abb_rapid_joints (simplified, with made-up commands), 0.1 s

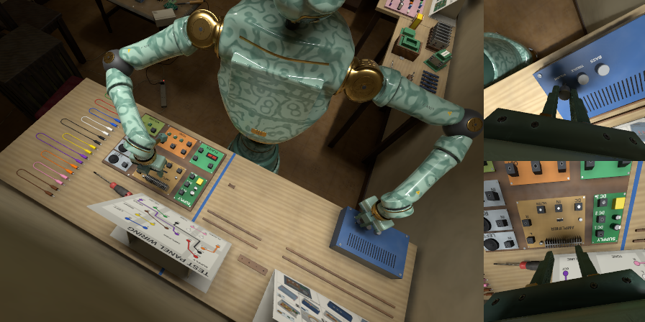R joints 46 61 -61 110 95 -100 76, 396 -320 132, 0 0 -100, 0 100 0, 41. L joints 28 89 -58 111 93 -67 -4, 304 473 118, 1 0 -100, 75 66 1, 21. Torso joints 397. Base. Camera 689 29 1034, -45 -6 -89, -31 94 10
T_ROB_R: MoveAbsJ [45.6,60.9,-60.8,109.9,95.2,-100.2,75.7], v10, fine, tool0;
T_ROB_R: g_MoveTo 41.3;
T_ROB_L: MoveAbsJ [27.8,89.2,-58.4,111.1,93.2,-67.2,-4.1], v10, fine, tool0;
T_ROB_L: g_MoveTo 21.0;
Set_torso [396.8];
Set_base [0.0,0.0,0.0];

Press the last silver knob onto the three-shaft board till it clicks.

T_ROB_L: MoveAbsJ [27.7,89.2,-58.5,111.2,92.9,-67.2,-3.8], v10, fine, tool0;
T_ROB_L: g_MoveTo 0.0;
